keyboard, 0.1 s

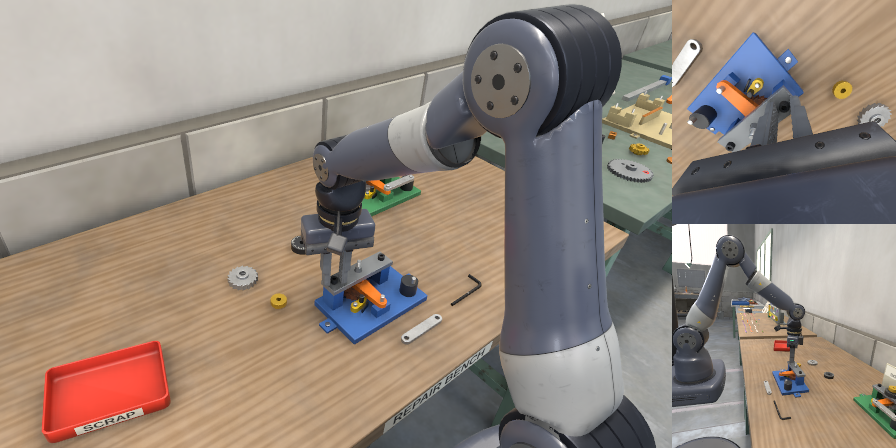R 28 561 608, 0 100 0, -97 0 -25, 19. Base. Camera 641, 3 59 80, 100 -5 0

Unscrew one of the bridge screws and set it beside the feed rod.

> e12
